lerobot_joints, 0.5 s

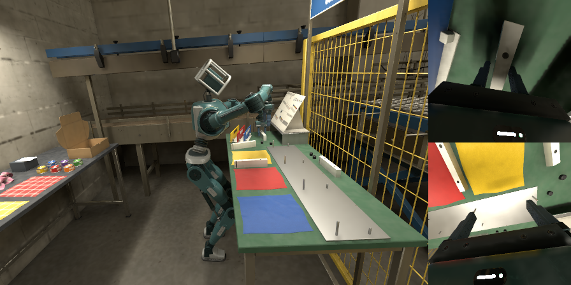R joints 118 36 -93 106 -65 96 -109, 398 -123 231, 0 0 -100, 0 100 0, 110. L joints 91 64 -101 101 89 -80 -51, 450 338 16, -1 0 -100, 100 3 -1, 40. Torso joints 358. Base. Camera 117 -1523 559, -5 95 -30, 100 3 -7
{"right_j1.pos": 117.6, "right_j2.pos": 36.4, "right_j3.pos": -93.2, "right_j4.pos": 106.1, "right_j5.pos": -64.9, "right_j6.pos": 96.5, "right_j7.pos": -109.4, "right_grip.pos": 100, "left_j1.pos": 91.0, "left_j2.pos": 64.3, "left_j3.pos": -100.8, "left_j4.pos": 101.1, "left_j5.pos": 88.8, "left_j6.pos": -80.5, "left_j7.pos": -51.3, "left_grip.pos": 37, "t1.pos": 357.6, "forward.pos": 0.0, "left.pos": 0.0, "turn_left.pos": 0.0}

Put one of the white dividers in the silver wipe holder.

{"right_j1.pos": 117.6, "right_j2.pos": 36.4, "right_j3.pos": -93.2, "right_j4.pos": 106.1, "right_j5.pos": -64.9, "right_j6.pos": 96.5, "right_j7.pos": -109.4, "right_grip.pos": 100, "left_j1.pos": 91.1, "left_j2.pos": 64.4, "left_j3.pos": -100.7, "left_j4.pos": 101.2, "left_j5.pos": 88.8, "left_j6.pos": -80.5, "left_j7.pos": -51.3, "left_grip.pos": 1, "t1.pos": 357.5, "forward.pos": -0.1, "left.pos": 0.0, "turn_left.pos": 0.0}
